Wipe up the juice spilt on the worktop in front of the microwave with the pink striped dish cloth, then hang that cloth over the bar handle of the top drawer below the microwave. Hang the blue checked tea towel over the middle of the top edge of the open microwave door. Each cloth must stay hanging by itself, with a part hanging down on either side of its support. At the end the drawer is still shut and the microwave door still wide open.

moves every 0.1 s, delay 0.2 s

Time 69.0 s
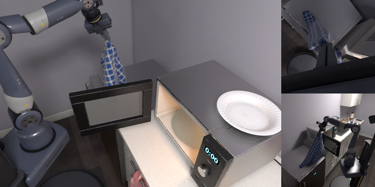C541 R456605475526590536595469509002e376570406

R496471467495487500500
R497479476496491500500
R499489488
R500496496499499500500
hold
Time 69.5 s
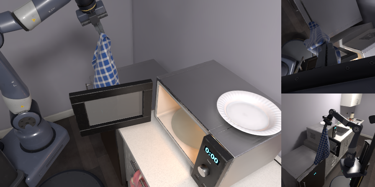C541 R454594462521592533591469527002e374570404

hold
hold
hold
R500500501
R501501501
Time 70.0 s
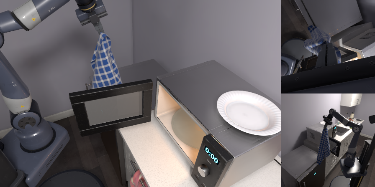C541 R454594462521592533591469527002e374570404

hold
R500500500
hold
hold
hold
